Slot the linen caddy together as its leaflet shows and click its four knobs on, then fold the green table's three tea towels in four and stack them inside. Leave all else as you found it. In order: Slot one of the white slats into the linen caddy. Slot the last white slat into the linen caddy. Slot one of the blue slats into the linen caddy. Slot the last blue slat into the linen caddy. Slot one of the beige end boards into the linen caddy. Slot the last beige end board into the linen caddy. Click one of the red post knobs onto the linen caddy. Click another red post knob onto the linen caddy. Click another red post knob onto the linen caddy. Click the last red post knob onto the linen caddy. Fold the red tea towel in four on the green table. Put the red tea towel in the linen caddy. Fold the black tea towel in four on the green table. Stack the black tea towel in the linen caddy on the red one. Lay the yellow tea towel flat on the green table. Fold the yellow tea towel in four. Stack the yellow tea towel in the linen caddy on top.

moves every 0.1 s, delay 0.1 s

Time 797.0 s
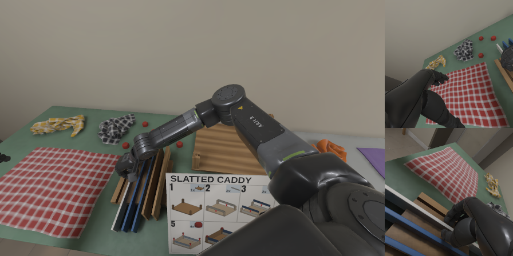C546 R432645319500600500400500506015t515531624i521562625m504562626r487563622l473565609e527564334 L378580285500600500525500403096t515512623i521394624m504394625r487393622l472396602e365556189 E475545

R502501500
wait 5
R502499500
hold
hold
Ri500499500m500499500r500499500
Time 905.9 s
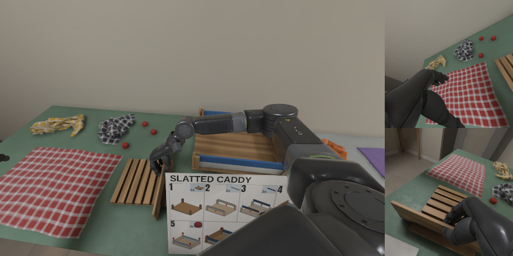C546 R466635316502593462400503504004t515536624i521554625m504555624r487555621l472554609e567577330 L377580285500600500525500403096t515512623i521394624m504394625r487393622l472396602e364556189 E475545

hold
hold
R501494500
R501489500
R501482501
R501478502500500501500
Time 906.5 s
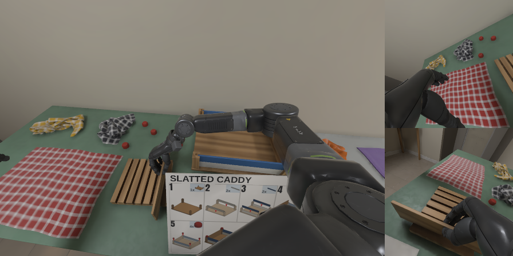C546 R466632317502593462400503504003t515536624i520554625m504555624r487555621l472554609e567577330 L377580285500600500525500403096t515512623i521394624m504394625r487393622l472396602e364556188 E475545

R501475506e501486503
R500474511500499502500
R500475515500499502500
R502476517
R503477518500499501500
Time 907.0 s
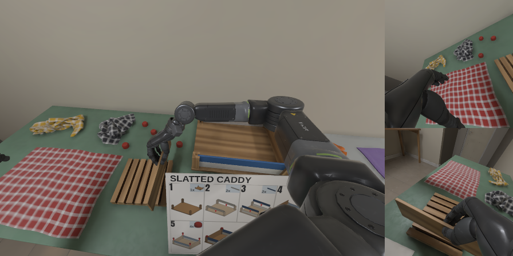C546 R466621321500593462400501503003t515537624i520555625m504555624r487554621l473552609e567571332 L377580285500600500525500403096t515512623i521394624m504394625r487393622l472396602e364556189 E475545

R505478518
R506479518
R507480520t501515495i500489496
R508481521
R509483521
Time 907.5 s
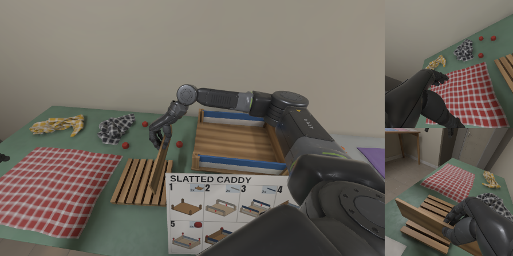C546 R468609332499593462400500502003t515537624i521556625m504555624r487554621l473552609e568567332 L377580285500600500525500403096t515512623i521394624m504394625r487393622l472396602e364556188 E475545

R509484522
R510486524
R512491524
R514494524e502494500
R517496522
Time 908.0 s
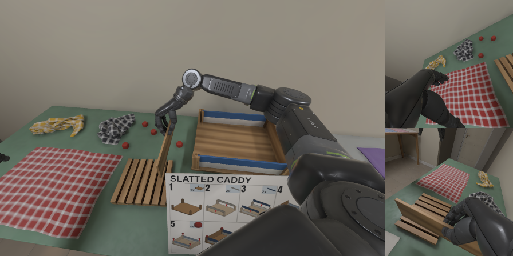C546 R473603343499593462400500502003t515537624i521555625m504555624r487554621l473552609e568565332 L377580285500600500525500403096t515512623i521394624m504394625r487393622l472396602e364556188 E475545

R520496521
R522497518
R524497517t500514495l499500500
R524497516
R523498516
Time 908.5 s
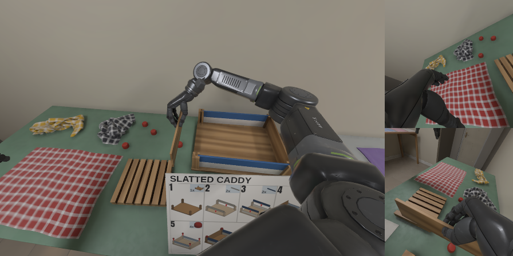C546 R484602355499593462400500502003t515537624i521555625m504555624r487554621l472552609e571564331 L377580285500600500525500403096t515512623i521394624m504394625r487393622l472396602e364556188 E475545

R523499516
R523499516
R523498517
R522499518l501499500e502495500
R521501518
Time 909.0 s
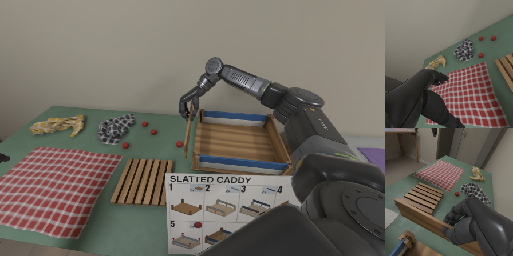C546 R495602363499593462400500502003t515537624i521555625m504555624r487554621l472552609e574564330 L377580285500600500525500403096t515512623i521394624m504394625r487393622l472396602e364556188 E475545

R521502519
R519502517
R516503515
R513503512
R510502508
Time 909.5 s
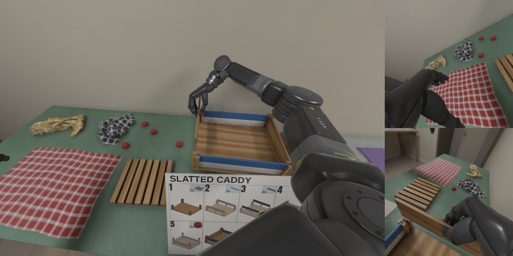C546 R505604373499592462400500502003t515537624i521555625m504555624r487554621l472552609e573563331 L377580285500600500525500403096t515512623i521394624m504394625r487393622l472396602e364556188 E475545

hold
R502498500
Rt499514495r501500500l501499500
hold
hold
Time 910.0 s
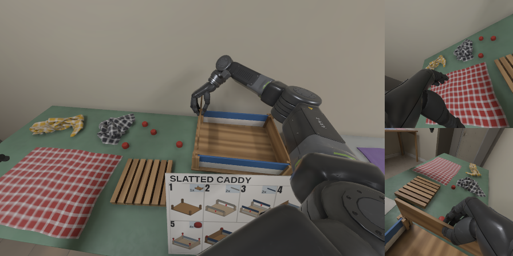C546 R507604375499592462400500502003t515537624i521555625m504555624r488555621l473552609e573564331 L377580285500600500525500403096t515512623i521394624m504394625r487393622l472396602e364556188 E475545

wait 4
R500499499
hold
hold
R500498499
hold
hold
Re501493500
Re501487501
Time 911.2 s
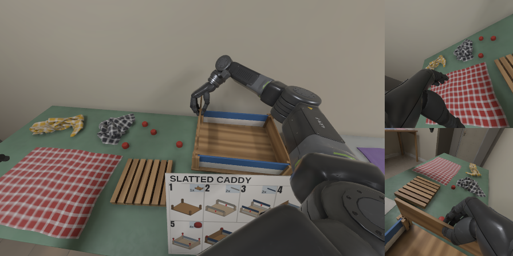C546 R507604375499593462400500502003t515537624i521555625m504555624r488555621l473552609e572564331 L377580285500600500525500403096t515512623i521394624m504394625r487393622l472396602e364556188 E475545

Re501484501
Re501486500
Ri499488495m501496498r499501500l501499499e500486501
Re500486500
R501499499r500499500
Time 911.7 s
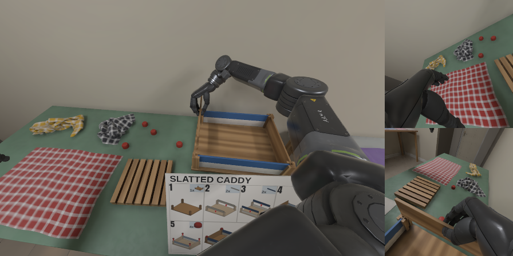C546 R507604375500593462400500502003t515537624i521555625m504555624r488555621l473552609e573556331 L377580285500600500525500403096t515512623i521394624m504394625r487393622l472396602e364555188 E475545

Re500494501
hold
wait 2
R501499499
R501500499500501500500
R500502500
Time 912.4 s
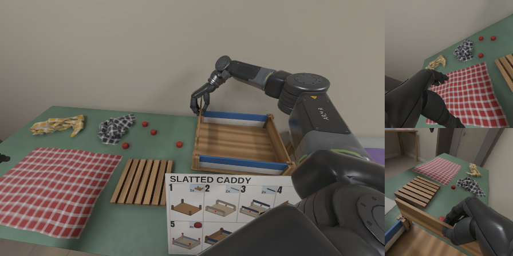C546 R507605375499593462400500502003t515537624i520555625m505555624r488554621l473552609e573554331 L377580285500600500525500403096t515512623i521394624m504394625r487393622l472396602e364556188 E475545

R500503500500501499500
R500504499
R500504499501501499500
R500504499
R501504499
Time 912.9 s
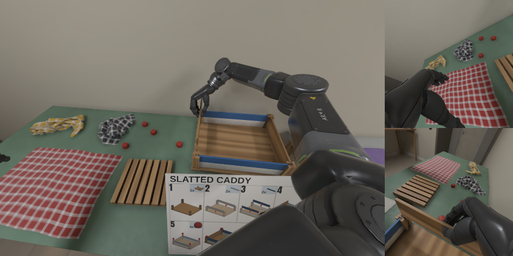C546 R506607375500592462400501504003t515537624i520555625m505555624r488554621l473552609e573555331 L377580285500600500525500403096t515512623i521394624m504394625r487393622l472396602e364556188 E475545

R501504499500501500500
R501504500m500497499r500499499l499500500
R501503500
R500501499
hold
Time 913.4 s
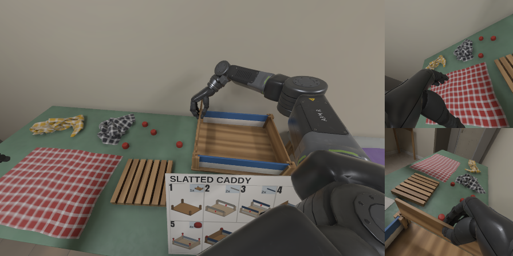C546 R507610375500593462400502505003t515537624i520555625m504555624r488554621l472552609e573556331 L377580285500600500525500403096t515512623i521394624m504394625r487393622l472396602e364556188 E475545

hold
hold
Rr500500501l501499500
hold
hold
R501499499t500513495r500498499
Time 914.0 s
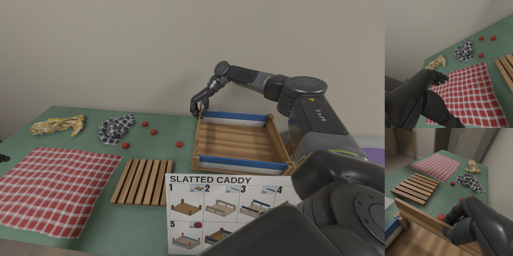C546 R506610375500593462400502505003t515537624i520555625m504555624r488555621l472552609e573556331 L377580285500600500525500403096t515512623i521394624m504394625r487393622l472396602e364556188 E475545

hold
R501500499
R501500499
R501501499
R501501499
R501501499
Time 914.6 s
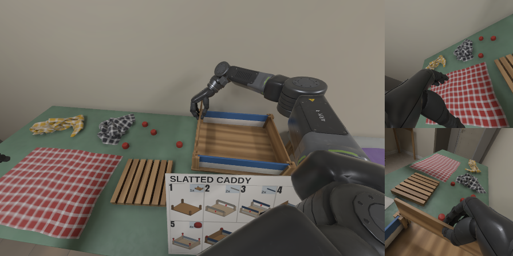C546 R507611375500593462400502505003t515536624i520555625m504555624r488554621l473552609e573556331 L377580285500600500525500403096t515512623i521394624m504394625r487393622l472396602e364556188 E475545

R501501499
R501502499
R501502499
R500501499
R500501499
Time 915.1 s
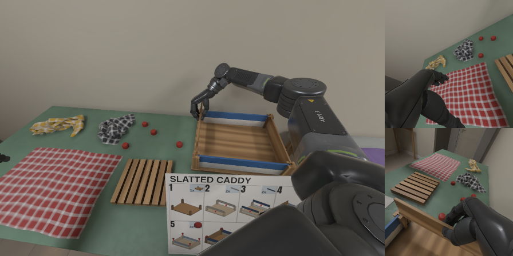C546 R507612375500593463400502505003t514536624i520554625m504555624r488554621l473552609e573557331 L377580285500600500525500403096t515512623i521394624m504394625r487393622l472396602e364556188 E475545

R501502499
R501502498i500490496r500500501l500499499
R500498499
R500497498
Rr500497499
